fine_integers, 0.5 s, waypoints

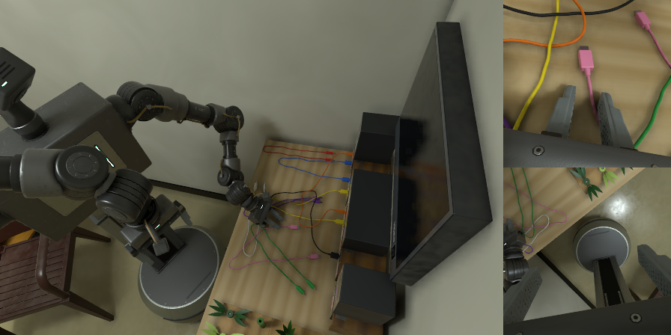R 455 40 468, 0 0 -100, 1 -100 0, 110. L 480 382 17, 73 22 -65, 29 -96 0, 27. Base. Camera 835 32 1084, -47 37 -80, 74 66 -13
45474,4002,46770,31400,82,8,11000,48030,38206,1720,-27185,-3989,-12593,2678,0,0,0

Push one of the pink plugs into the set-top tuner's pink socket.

45465,4014,46771,31400,82,8,11000,46870,37723,3672,-26917,-4644,-12475,2678,-9,0,2
